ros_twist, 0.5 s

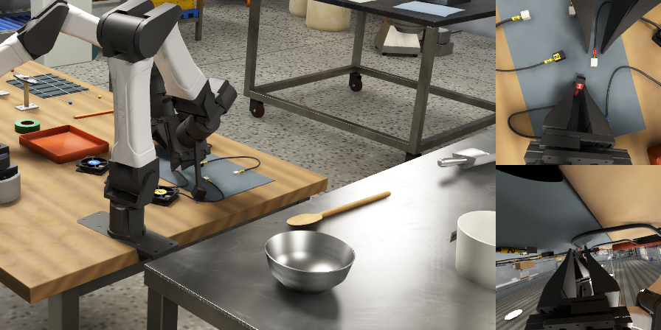R 344 -178 14, 34 72 -60, -90 43 0, 21. L 395 -127 17, -19 -48 -85, -83 54 -12, 12. Camera -933 -1249 682, 76 53 -37, 59 -80 7

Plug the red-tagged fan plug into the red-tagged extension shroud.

right_twist: {linear: {x: 0.000, y: 0.001, z: 0.000}, angular: {x: 0.01, y: 0.00, z: 0.00}}
right_gripper: {position: 0.000}
left_twist: {linear: {x: 0.000, y: 0.000, z: 0.000}, angular: {x: 0.00, y: 0.00, z: 0.00}}
left_gripper: {position: 0.012}
